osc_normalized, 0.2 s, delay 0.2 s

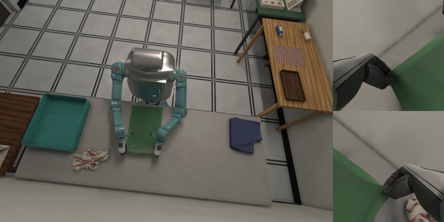R 639 -126 895, 7 10 -99, 100 0 7, 2, tips 15 38 125, 21 55 125, 4 55 125. L 628 116 890, 7 -11 -99, -100 0 -7, 0, tips 17 -39 123, 21 -54 125, 4 -52 123. Base. Camera 802 140 2195, -39 2 -92, -10 99 6

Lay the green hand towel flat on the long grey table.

[0.052, 0.001, -0.077, -0.002, 0.038, 0.012, 1.00, 0.000, 0.000, 0.000, 0.000, 0.000, 0.000, 0.000, 0.000, 0.000, 0.042, 0.000, -0.071, 0.001, 0.035, 0.011, 0.99, 0.000, 0.000, 0.000, 0.000, 0.000, 0.000, 0.000, 0.000, 0.000, 0.000, 0.000, 0.000]
